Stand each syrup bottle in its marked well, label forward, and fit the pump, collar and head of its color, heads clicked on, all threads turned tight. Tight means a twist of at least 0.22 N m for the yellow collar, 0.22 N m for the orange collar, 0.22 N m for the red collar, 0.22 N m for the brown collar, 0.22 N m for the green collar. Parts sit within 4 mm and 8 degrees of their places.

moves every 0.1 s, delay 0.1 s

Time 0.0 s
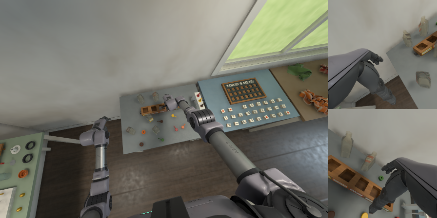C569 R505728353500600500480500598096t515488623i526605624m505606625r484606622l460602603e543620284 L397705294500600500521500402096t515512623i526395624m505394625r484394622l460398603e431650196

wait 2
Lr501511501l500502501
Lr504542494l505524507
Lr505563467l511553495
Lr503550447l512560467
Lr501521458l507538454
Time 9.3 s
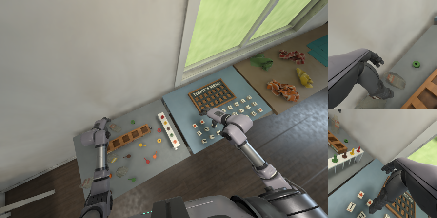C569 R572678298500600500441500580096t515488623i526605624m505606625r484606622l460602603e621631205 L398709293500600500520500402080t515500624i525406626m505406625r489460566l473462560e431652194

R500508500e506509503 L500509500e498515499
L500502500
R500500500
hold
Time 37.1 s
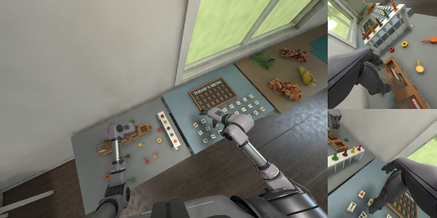C569 R571676301500600500440500580096t515488623i526605624m505606625r484606622l460602603e621628209 L438716289488599504411491455049t515486624i523423625m505423625r488458556l472461551e448654205

hold
L500502500
L500505500
L500505500
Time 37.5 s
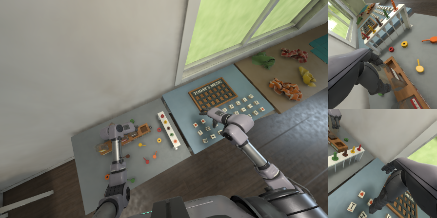C568 R571676301500600500440500580096t515488623i526605624m505606625r484606622l460602603e621628209 L438717288488599504411491455049t515486624i523423625m505423625r488458556l472461551e448654205

L501504500
L504502499
L507501498
L505500498500500498500
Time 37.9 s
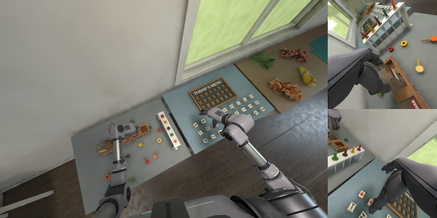C568 R571676301500600500440500580096t515488623i526605624m505606625r484606622l460602603e621628209 L439719288488599504411491455049t515486624i523423625m505423625r488458556l472461551e449654205

L500500500499500497500
L495501502498500495500
L492503503498500493500
L491505503498500493500
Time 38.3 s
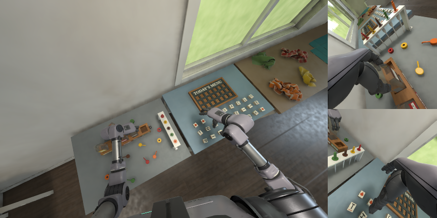C568 R571676301500600500440500580096t515488623i526605624m505606625r484606622l460602603e621628209 L438720288495600502411496455049t515486624i523423625m505423625r488458556l472461551e445653206

L491507503498500494500t503473494r500499500l500499500
L495505502499500496500
hold
hold
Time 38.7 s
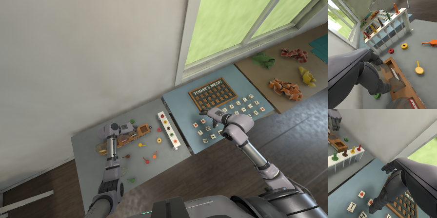C568 R571676301500600500440500580096t515488623i526605624m505606625r484606622l460602603e621628208 L436722289500600500411500455049t516486624i523423625m505423625r488457556l472460551e440652209

hold
L499506501
L499513501
L499515501
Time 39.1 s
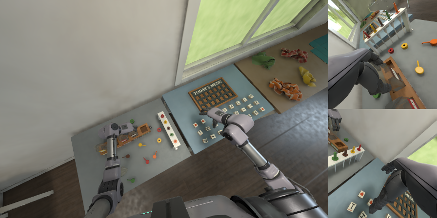C568 R571676301500600500440500580096t515488623i526605624m505606625r484606622l460602603e621628209 L436724289500600500411500455049t516486624i523423625m505423625r488457556l472460551e440652210

L499511501
L500505500
hold
L500501499
